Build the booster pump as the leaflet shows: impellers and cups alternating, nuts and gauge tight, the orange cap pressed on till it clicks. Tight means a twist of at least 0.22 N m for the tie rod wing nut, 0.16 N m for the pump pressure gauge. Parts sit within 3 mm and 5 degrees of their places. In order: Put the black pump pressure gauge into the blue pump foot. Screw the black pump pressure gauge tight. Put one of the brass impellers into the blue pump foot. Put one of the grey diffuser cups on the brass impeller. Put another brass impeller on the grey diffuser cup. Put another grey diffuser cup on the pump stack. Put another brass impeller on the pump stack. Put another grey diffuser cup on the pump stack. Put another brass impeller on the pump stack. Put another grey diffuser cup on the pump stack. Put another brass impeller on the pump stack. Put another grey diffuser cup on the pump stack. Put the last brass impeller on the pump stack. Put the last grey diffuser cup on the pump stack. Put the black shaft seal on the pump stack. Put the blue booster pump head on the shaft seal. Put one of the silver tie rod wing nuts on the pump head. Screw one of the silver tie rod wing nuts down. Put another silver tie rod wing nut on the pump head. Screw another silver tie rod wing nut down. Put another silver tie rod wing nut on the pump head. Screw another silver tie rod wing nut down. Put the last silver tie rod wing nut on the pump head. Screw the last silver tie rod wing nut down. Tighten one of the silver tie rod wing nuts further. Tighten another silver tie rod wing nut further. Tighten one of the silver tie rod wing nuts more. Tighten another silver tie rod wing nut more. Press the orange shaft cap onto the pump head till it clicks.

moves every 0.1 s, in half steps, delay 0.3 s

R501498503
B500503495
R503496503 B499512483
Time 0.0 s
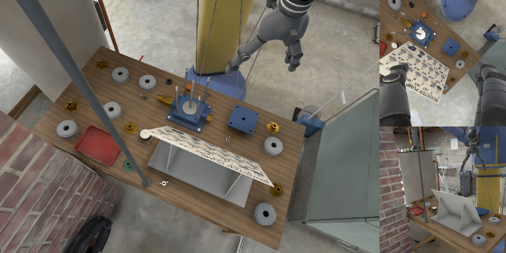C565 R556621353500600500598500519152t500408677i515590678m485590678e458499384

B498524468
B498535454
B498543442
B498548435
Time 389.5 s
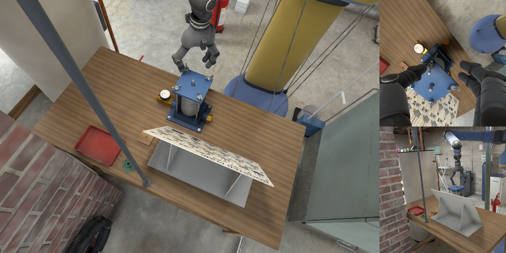C565 R513662386500600501593500537075t500450676i515548678m485549678e463534471

R510498530
R519498529
R527498519t500503500
R533498510t500504500
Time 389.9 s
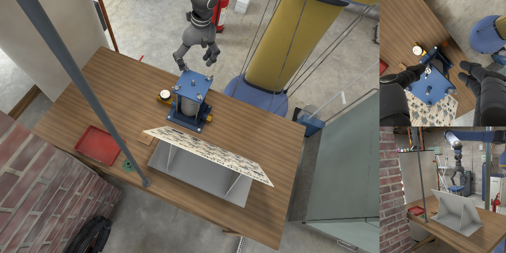C565 R513663390500600500593500537078t500448676i515548678m485549678e462534474

R534498500t500505500
R532498489t500506500
R527498480t500505500
R518498475t500504500e505496474
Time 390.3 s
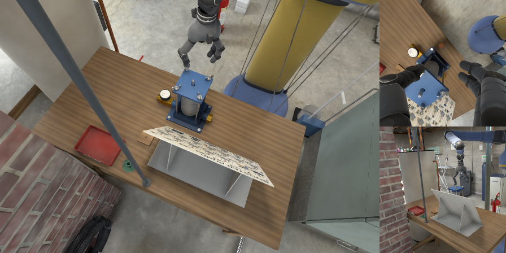C565 R518663393499600500593500536079t500447677i515548678m485549678e462535475

R509496471t500502500e507492475
R500496472
R490498477t500498500
R481498482t500496500
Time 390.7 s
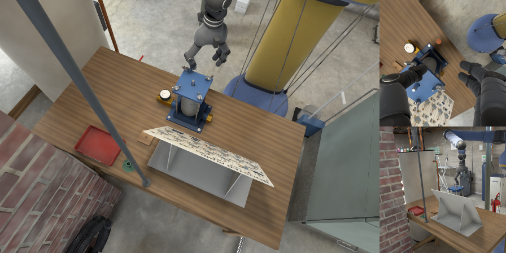C565 R522663389500600501593500536072t500454677i515548678m485549678e464534468

R476498491t500495500
R473498498t500495500
R476498508t500494500
R478498518t500494500
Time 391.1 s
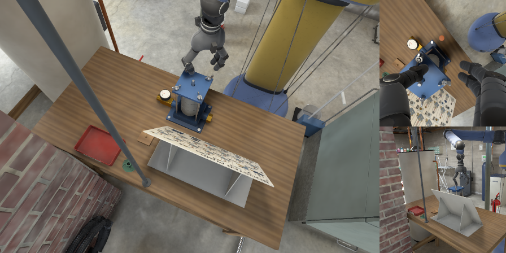C565 R519663384500600501593500537071t500454676i515548678m485549678e464533465

R486498527t500495500
R494498534t500496500
R504498534t500499500
R514498531e497498518
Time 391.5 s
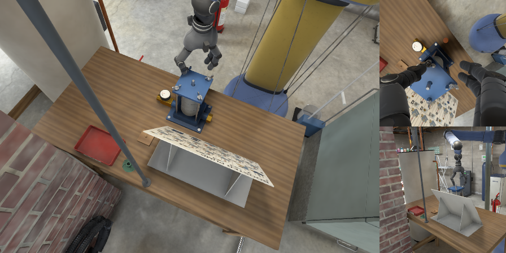C565 R514663385500600500593500537077t500449676i515548678m485549678e463534469

R523498524t500503500e500496506
R530496516t500504500e500502500
R534498506t500506500
R535498498500500500500t500507500
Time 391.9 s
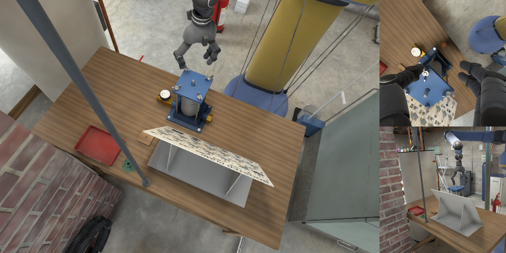C565 R514663392500600500593500537081t500445676i515548678m485549678e462534475

R531498486t500507500
R524498477t500506500
R515496471
R507496471
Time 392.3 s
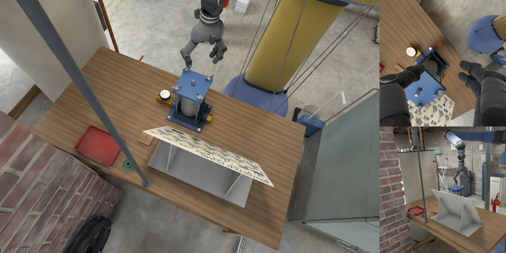C565 R520663393499600500593501536077t500448676i515548678m485549678e463534473

R495498473
R487498478t500498501
R480498486t500496501
R475498493t500495501
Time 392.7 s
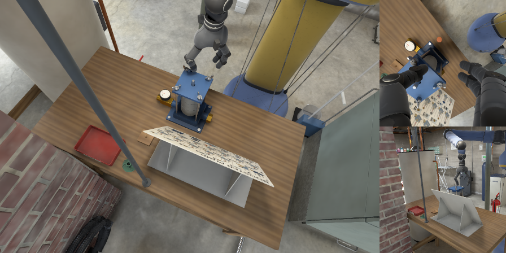C565 R522663386499600501593500537071t500455676i515548678m485549678e464534466

R473498503t500495500e494500521
R476498512t500494500
R481498523t500494500
R486498531t500495500
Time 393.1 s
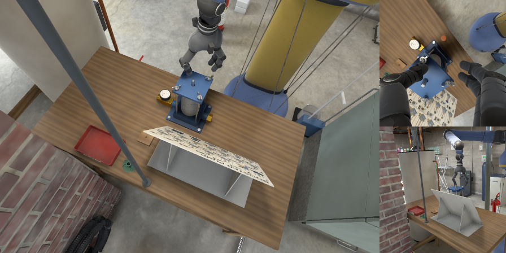C565 R517663383500600500593500537072t500454677i515548678m485549678e464534466

R495498535
R509498533
R519498529t500502500
R526498521
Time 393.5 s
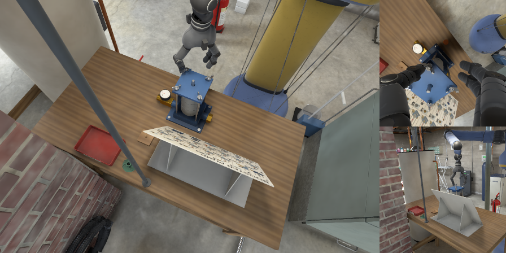C565 R513663387500600500593500537079t500447677i515548678m485549678e463534472

R532498512t500505499
R535498503t500506499e504494482
R533496491t500507499e504494478
R529496481t500506500e506496472
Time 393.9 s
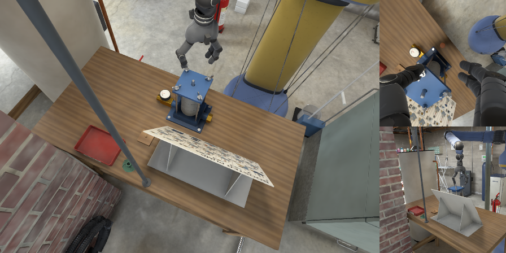C565 R516663393499600500593501537081t500445677i515548678m485549678e462535475

R521498474t500505500e506500472
R513498471
R502496473
R492496476t500499501
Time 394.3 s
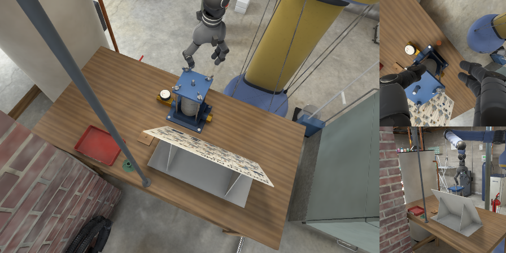C565 R522663390499600500593500536074t500452676i515548678m485549678e464533468

R482498480t500497501
R477498487t500495501
R473498498t500494500
R474498507t500494500
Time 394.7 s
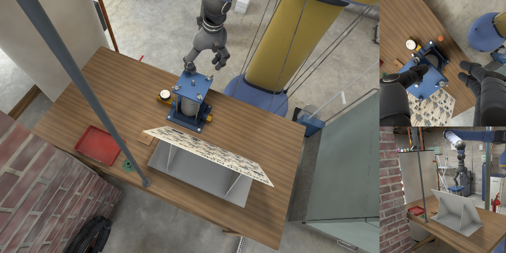C565 R521663385500600501593500537070t500455676i515548678m485549678e464533465

R479498516t500493500
R484498524
R492498531t500496500e491504535
R501498532e493502529
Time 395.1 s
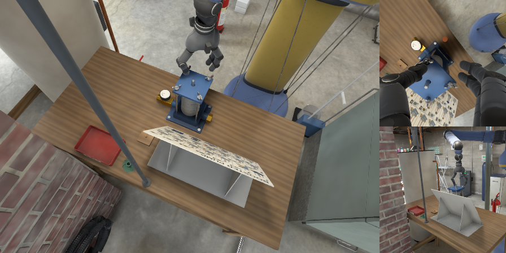C565 R515663384500600500593500537074t500452676i515548678m485549678e464534468

R505498521e495504519
Rt500502500e497504507
Rt500503500
R504498501t500504500
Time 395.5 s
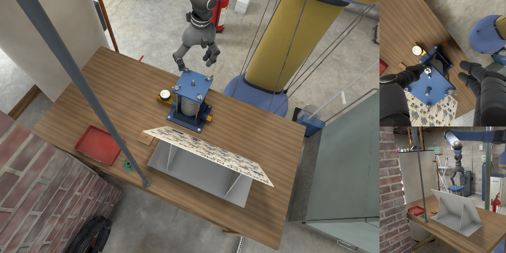C565 R513663389500600500593500537080t500445676i515548678m485549678e462534474

R505498504t500505500
R512496513t500506500
R520496520t500506500
R527498519t500506500
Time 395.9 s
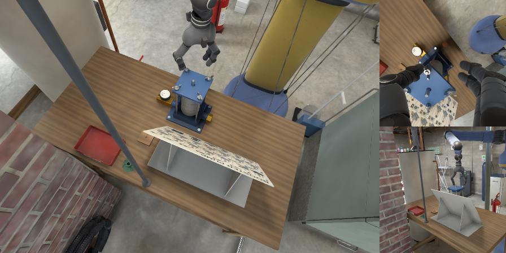C565 R513663390499600500593500537080t500446676i515548678m485549678e462535474

R533498510t500507500
R535498498
R533496487t500506500
R527496478e505494474
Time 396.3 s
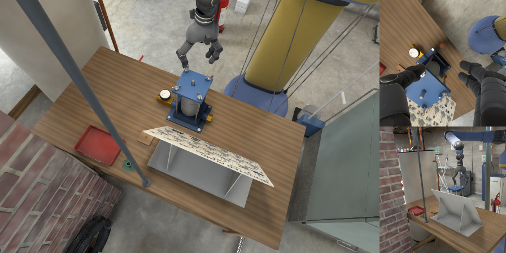C565 R517663393499600500593500537078t500448677i515548678m485549678e462535475

R519498473t500502500e505494474
R506498472e507498477
R495498474t500497500
R487498478t500496500
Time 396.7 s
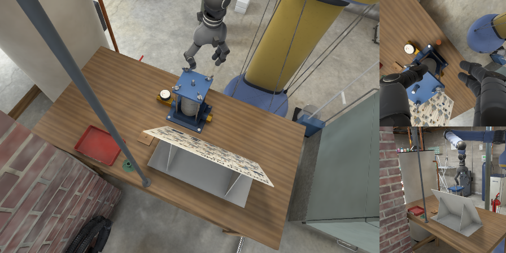C565 R523663390499600500593500537071t500455677i515548678m485549678e463534469

R480496484t500495500
R476496491t500494500
R472498500t500494500
R474498512t500493500
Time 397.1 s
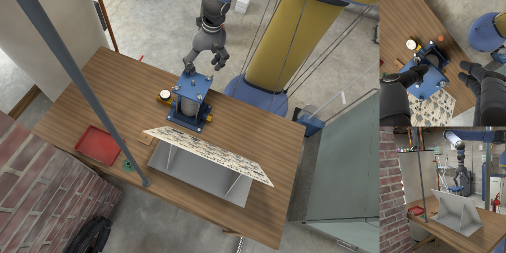C565 R521663384500600501593500537071t500455677i515548678m485549678e464533465

R480498520
R488498527t500495500
R496498533
R507498533
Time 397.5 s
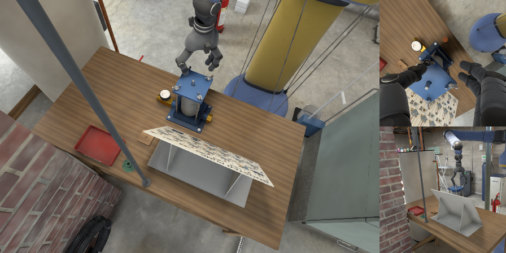C565 R515663384500600500593500537076t500450676i515548678m485549678e463534468

R513498528t500501500e498498516
R509494510t500503500e500494504
R500490494t500505500
R497482486t500506500
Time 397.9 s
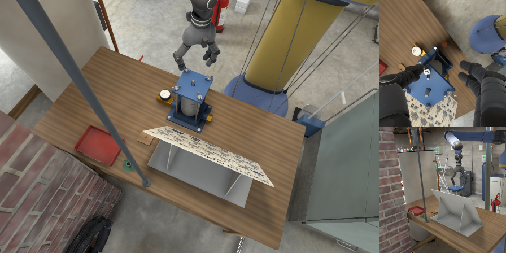C565 R513664390500600500593500537081t500444676i515548678m485549678e462535475

R499472487t500506500
R501468492t500503500
R503470499t500501500
R503482503t500499500
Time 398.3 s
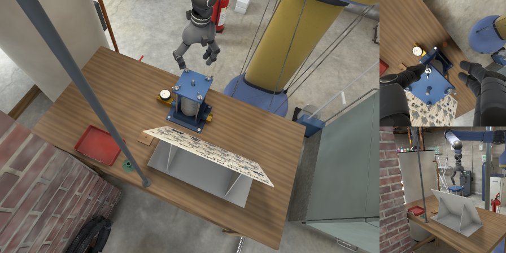C565 R513661389500600500593500537077t500449676i515548678m485549678e462534474

hold
hold
hold
R502496494499490502500
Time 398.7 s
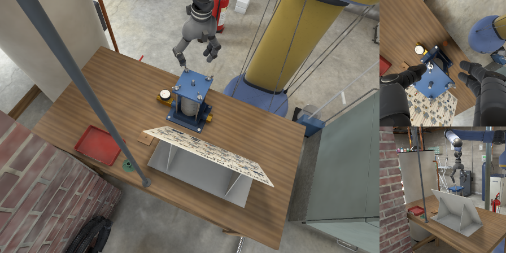C565 R513657389500600500593500537075t500450676i515548678m485549678e462532475

R499494487497476503500
R496492477493456506500e502494494
R494490470493438508500e502492494
R494490466490422509500e503496499
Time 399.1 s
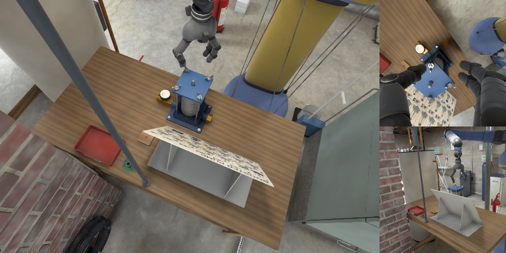C565 R513657388499600500591501542076t500450676i515548678m485549678e463531474

R494490464488414508500e497502514
R496488466487414506500e495504526
R497488473488414504500e494506534
R499490480486416503500e492512544
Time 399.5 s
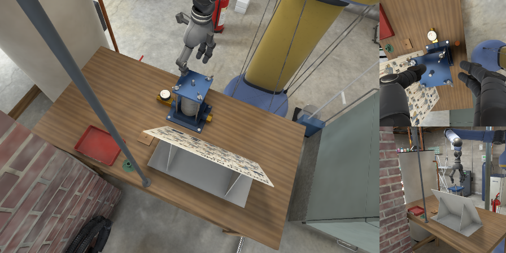C565 R511655380496600492558509581076t500450676i515548678m485549678e463529473

R499494485485418501500
R500502489487434500500
R500512496489454500500e488546536
R501520498494476500500e491544524
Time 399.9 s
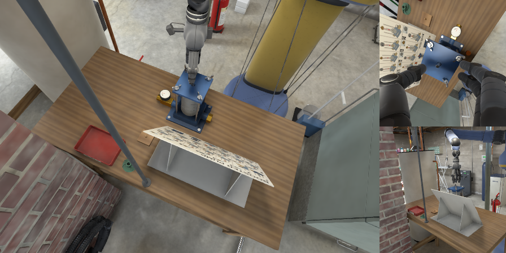C565 R510654374501598482497519598076t500450676i515548678m485549678e462530478

R500526500498496499500e495532509
R498522499500516500500e497518501
R492514499500532500500e497512501
R487506501500544500500e500506500
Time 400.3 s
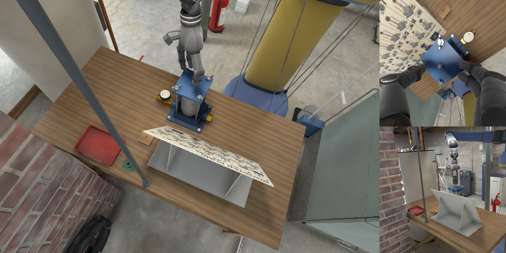C565 R509657372508597477469524592076t500450676i515548678m485549678e460536485

R484504503500554500500
R481504504499560502500i500503500
R481502504497564501500i500505500
R483502506497564501500i500506501
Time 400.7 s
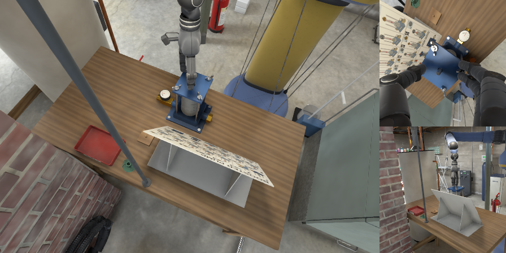C565 R506660372502597477494523597074t500450676i515545678m485548678e460538484

R483502511499562502500i500507501e502496484
R487502512499558502500i500508501
R489502511499554502500i500509501
R495502509499540502500i500509500
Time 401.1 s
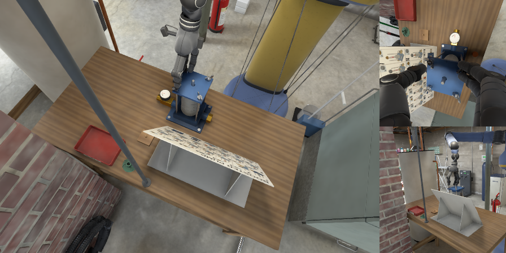C565 R501660373491597478539523589074t500450676i515544678m485549678e460539481

R498502506497526503500i500510500
R503502503497514503500i500511500m500499500
hold
R506502500499504502500i500512500
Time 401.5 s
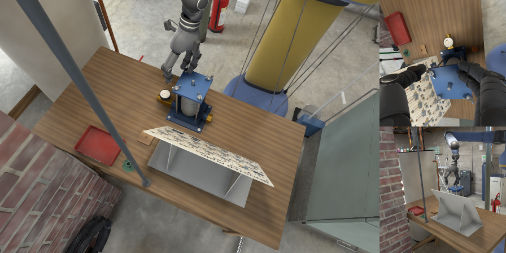C565 R497660375484597483566523572074t500450676i515545678m485549678e461537477

hold
Ri500513500m500498500
R506502502497506501500i500513501
R502502505497518501500i500514501
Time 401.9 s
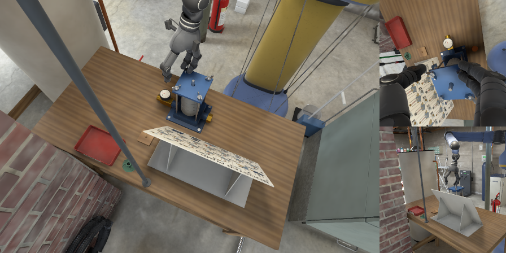C565 R497660375484597484568523569075t500450676i515545678m485550678e461537476

R499502508497532501500i500515501m500497501
R500502511497538501500e503498486
R500502511499538502500i500516500
R502502511499538502500
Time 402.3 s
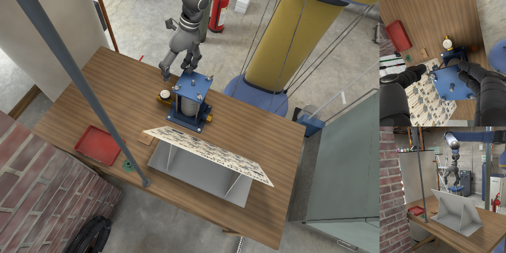C565 R496660376482597485574523564075t500450676i515546678m485550678e461537476

R502502511499538504500i500517500
R502502511499538504500i500518500m500497500
R504502512499538502500i500519500
R504502512499538502500
